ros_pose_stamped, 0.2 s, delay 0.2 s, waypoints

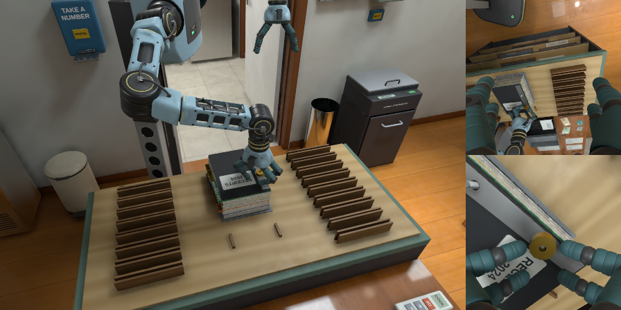R 403 -443 103, 0 0 -100, 93 -38 0, 31, tips 19 -24 109, 19 24 109, -19 23 109, -19 -23 109. L 418 -71 372, 5 -22 -97, 97 23 0, 112, tips 19 66 131, 19 -66 131, -19 -66 131, -19 66 131. Base. Camera 449 -1105 768, -14 75 -65, 99 16 -2
right_pose: {position: {x: 0.4033, y: -0.4430, z: 0.1032}, orientation: {x: -0.830, y: -0.558, z: -0.001, w: 0.001}}
right_gripper: {position: 0.0313}
right_thumb: {thumb_x: 0.0186, thumb_y: -0.0238, thumb_z: 0.1090}
right_index: {index_x: 0.0186, index_y: 0.0237, index_z: 0.1089}
right_middle: {middle_x: -0.0186, middle_y: 0.0231, middle_z: 0.1085}
right_ring: {ring_x: -0.0186, ring_y: -0.0228, ring_z: 0.1086}
left_pose: {position: {x: 0.4185, y: -0.0709, z: 0.3717}, orientation: {x: 0.617, y: 0.778, z: -0.073, w: 0.091}}
left_gripper: {position: 0.1117}
left_thumb: {thumb_x: 0.0186, thumb_y: 0.0661, thumb_z: 0.1310}
left_index: {index_x: 0.0186, index_y: -0.0661, index_z: 0.1310}
left_middle: {middle_x: -0.0186, middle_y: -0.0661, middle_z: 0.1310}
left_ring: {ring_x: -0.0186, ring_y: 0.0661, ring_z: 0.1310}
base: {forward: 0.0000, left: 0.0000, turn_left: 0.000}

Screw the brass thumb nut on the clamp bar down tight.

right_pose: {position: {x: 0.4232, y: -0.4396, z: 0.1032}, orientation: {x: -0.411, y: -0.912, z: -0.003, w: -0.001}}
right_gripper: {position: 0.0310}
right_thumb: {thumb_x: 0.0186, thumb_y: -0.0240, thumb_z: 0.1091}
right_index: {index_x: 0.0186, index_y: 0.0235, index_z: 0.1088}
right_middle: {middle_x: -0.0186, middle_y: 0.0234, middle_z: 0.1086}
right_ring: {ring_x: -0.0186, ring_y: -0.0231, ring_z: 0.1087}
left_pose: {position: {x: 0.4187, y: -0.0709, z: 0.3716}, orientation: {x: 0.619, y: 0.777, z: -0.071, w: 0.091}}
base: {forward: 0.0001, left: 0.0000, turn_left: 0.000}
